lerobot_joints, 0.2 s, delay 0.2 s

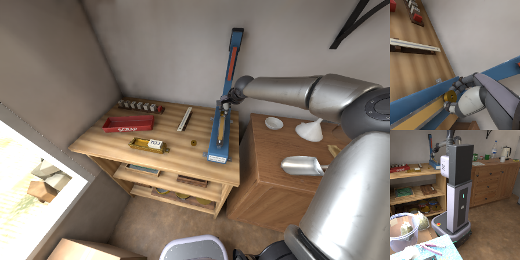R joints 144 32 23 89 -59 -35 27, 597 -204 898, -2 0 -100, 100 7 -2, 20, tips 12 23 104, 20 57 105, 5 56 105, -8 34 49. Torso joints 609. Base. Head -7 46. Camera 131 -13 1283, 69 -8 -72, -12 -99 0
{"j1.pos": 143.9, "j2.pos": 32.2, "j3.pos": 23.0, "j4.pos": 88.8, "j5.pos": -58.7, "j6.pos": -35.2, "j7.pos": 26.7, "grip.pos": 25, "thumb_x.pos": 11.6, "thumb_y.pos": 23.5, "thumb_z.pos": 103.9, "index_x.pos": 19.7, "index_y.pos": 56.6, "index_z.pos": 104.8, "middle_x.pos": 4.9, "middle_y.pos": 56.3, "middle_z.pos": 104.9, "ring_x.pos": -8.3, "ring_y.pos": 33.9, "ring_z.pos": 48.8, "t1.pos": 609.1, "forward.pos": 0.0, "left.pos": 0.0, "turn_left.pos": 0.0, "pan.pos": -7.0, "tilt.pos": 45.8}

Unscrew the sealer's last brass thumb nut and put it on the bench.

{"j1.pos": 118.6, "j2.pos": 43.2, "j3.pos": 56.1, "j4.pos": 62.3, "j5.pos": -36.0, "j6.pos": -65.5, "j7.pos": -56.3, "grip.pos": 7, "thumb_x.pos": 13.1, "thumb_y.pos": 39.0, "thumb_z.pos": 99.3, "index_x.pos": 18.8, "index_y.pos": 48.8, "index_z.pos": 102.9, "middle_x.pos": 5.0, "middle_y.pos": 47.9, "middle_z.pos": 102.0, "ring_x.pos": -8.3, "ring_y.pos": 34.9, "ring_z.pos": 47.1, "t1.pos": 609.0, "forward.pos": -0.1, "left.pos": 0.1, "turn_left.pos": 0.0, "pan.pos": -7.0, "tilt.pos": 45.8}
